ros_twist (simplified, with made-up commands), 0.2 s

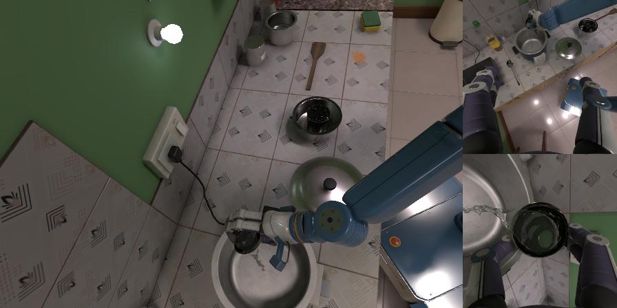R 816 -213 235, 70 -41 -58, 42 -42 80, 52, tips 0 -35 145, 12 34 147, -12 35 146. L 567 192 519, 31 -60 -73, -93 -35 -11, 126, tips 0 75 145, 12 -74 147, -12 -74 147. Camera 788 -39 871, -3 -51 -86, -91 37 -18

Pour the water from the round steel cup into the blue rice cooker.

right_twist: {linear: {x: 0.017, y: 0.001, z: -0.004}, angular: {x: -0.41, y: -0.09, z: 0.26}}
right_gripper: {position: 0.037}
right_thumb: {thumb_x: 0.000, thumb_y: 0.000, thumb_z: 0.000}
right_index: {index_x: 0.000, index_y: 0.000, index_z: 0.000}
right_middle: {middle_x: 0.000, middle_y: 0.000, middle_z: 0.000}
left_twist: {linear: {x: 0.000, y: 0.000, z: 0.000}, angular: {x: 0.00, y: 0.00, z: 0.00}}
left_gripper: {position: 0.126}
left_thumb: {thumb_x: 0.000, thumb_y: 0.000, thumb_z: 0.000}
left_index: {index_x: 0.000, index_y: 0.000, index_z: 0.000}
left_middle: {middle_x: 0.000, middle_y: 0.000, middle_z: 0.000}
